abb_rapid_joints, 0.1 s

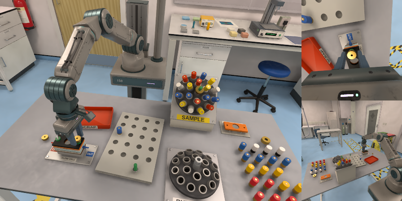R joints 17 52 16 61 -14 68 -81, 711 -103 103, 0 0 -100, 98 -18 0, 34. Torso joints 517. Camera 1119 184 653, -77 -4 -63, -9 99 5
MoveAbsJ [17.1,52.3,16.4,60.9,-13.9,68.5,-81.3], vmax, fine, tool0;
g_MoveTo 33.7;
Set_torso [516.8];

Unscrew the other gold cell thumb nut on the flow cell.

MoveAbsJ [13.8,51.8,9.7,60.8,-8.2,67.9,-52.8], vmax, fine, tool0;
